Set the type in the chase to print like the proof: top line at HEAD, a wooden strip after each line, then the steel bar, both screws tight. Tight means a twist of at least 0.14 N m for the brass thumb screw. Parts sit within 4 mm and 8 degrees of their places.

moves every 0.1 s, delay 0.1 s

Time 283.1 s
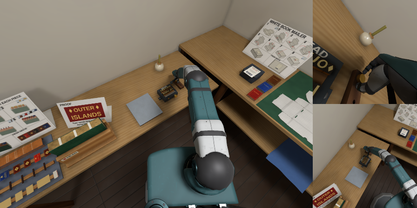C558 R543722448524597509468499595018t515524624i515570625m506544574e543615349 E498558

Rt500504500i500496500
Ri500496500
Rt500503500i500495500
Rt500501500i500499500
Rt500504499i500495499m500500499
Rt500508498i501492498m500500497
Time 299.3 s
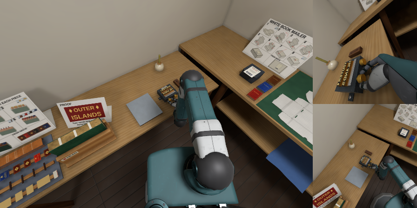C558 R527724397437523574575541551009t508530624i520563626m507545570e537614349 E498558

hold
Rt506498500i498501500
Rt504495500i498504500
Rt502495500
Rt495498500i504502500
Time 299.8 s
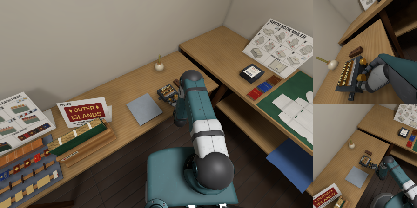C558 R527724397437523574575541552015t515526624i515567626m507545570e537614349 E498558

Rt488502500i511498500
Rt485507500i515494500
Rt487508500i512492500
Rt496509500i504492499
Rt506512499i496489497
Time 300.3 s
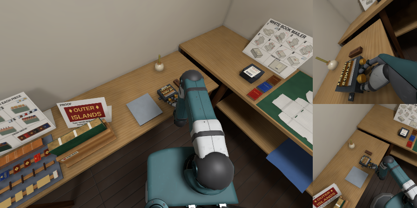C558 R527724397437524574575541551009t499530625i530563626m507545570e537614349 E498558

Rt512514498i492486496
Rt514509499i494490497
Ri494491497
Rt513509498i494491496
Rt513511497i494491495
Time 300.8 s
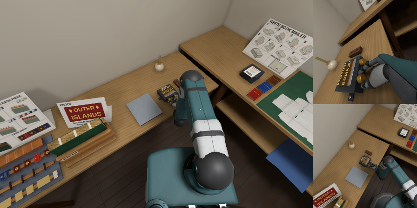C558 R527724397437524574575541551004t502532625i528558626m507545570e537614349 E498558

Rt513512497i494490495
Rt513512496i494489495
Rt513513496i495488496
Ri495487495
Rt511515495
